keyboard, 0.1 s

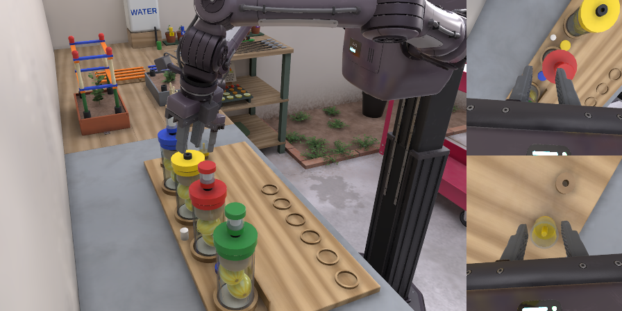R -102 664 1233, -16 97 -21, -79 0 62, 46. L -94 393 746, -20 97 16, 61 0 79, 32. Base. Camera 727, 0 49 87, 100 1 0

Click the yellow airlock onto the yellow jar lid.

R> x26
